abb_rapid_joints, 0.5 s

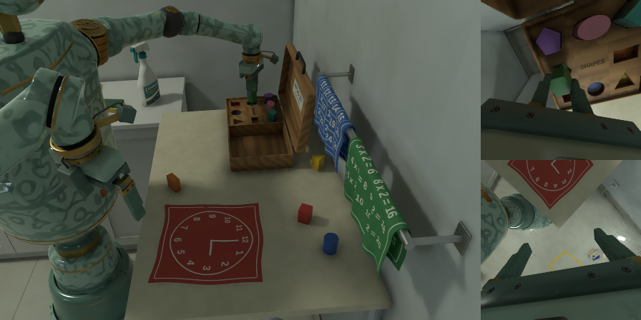R joints 120 68 -90 134 150 -110 33, 320 -236 351, 6 17 -98, 94 -34 0, 110. L joints 80 72 -97 49 126 -84 -15, 408 663 97, 0 -1 -100, -27 -96 1, 33. Torso joints 400. Base. Camera 642 -684 805, -17 78 -60, 98 19 -4
T_ROB_R: MoveAbsJ [119.9,68.3,-89.8,133.7,149.8,-110.0,33.4], vmax, fine, tool0;
T_ROB_R: g_MoveTo 110.0;
T_ROB_L: MoveAbsJ [79.6,71.6,-97.5,49.4,125.7,-84.0,-15.5], vmax, fine, tool0;
T_ROB_L: g_MoveTo 32.9;
Set_torso [400.1];
Set_base [0.0,0.0,0.0];

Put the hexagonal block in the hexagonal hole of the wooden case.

T_ROB_L: MoveAbsJ [78.9,71.3,-97.5,49.0,125.7,-83.2,-16.0], vmax, fine, tool0;
T_ROB_L: g_MoveTo 27.2;
